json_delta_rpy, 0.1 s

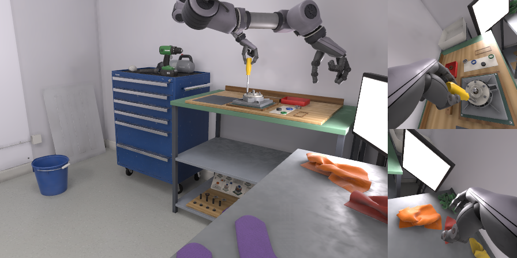R 380 -399 1119, 0 0 -100, 98 -18 0, 57, tips 15 10 125, 24 83 125, 5 83 125, -11 40 66, -27 38 60. L 396 456 1108, -2 1 -100, -96 27 2, 21, tips 15 -27 125, 22 -63 125, 5 -64 125, -12 -43 56, -28 -40 51. Base. Camera -197 -1332 1243, 14 95 -29, 99 -14 1

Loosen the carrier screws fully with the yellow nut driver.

{"left": {"position": {"x": 0.2, "y": 0.7, "z": 0.0}, "rotation": {"roll": 0.0, "pitch": -0.1, "yaw": 11.6}, "grip": 0.06}}
